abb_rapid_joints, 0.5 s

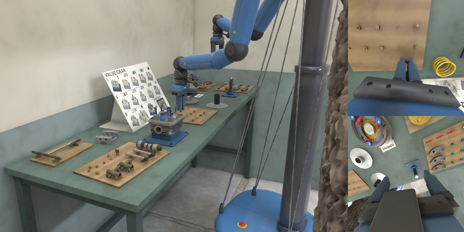R joints 20 28 81 0 -108 -20, 563 -394 264, 0 0 -100, 0 -100 0, 94. L joints -6 3 78 0 -81 4, 445 181 60, 0 0 -100, 2 100 0, 9. Torso joints 845. Base. Camera -434 1403 484, 57 -76 -30, -80 -60 0
T_ROB_R: MoveAbsJ [20.3,27.6,80.5,0.0,-108.1,-20.3], vmax, fine, tool0;
T_ROB_R: g_MoveTo 94.0;
T_ROB_L: MoveAbsJ [-5.5,3.3,77.9,-0.1,-81.0,4.2], vmax, fine, tool0;
T_ROB_L: g_MoveTo 9.4;
Set_torso [845.0];
Set_base [0.0,0.0,0.0];

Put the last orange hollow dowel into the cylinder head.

T_ROB_L: MoveAbsJ [6.7,-4.7,99.3,-0.3,-94.5,6.7], vmax, fine, tool0;
T_ROB_L: g_MoveTo 0.0;
Set_base [-0.1,0.1,0.0];
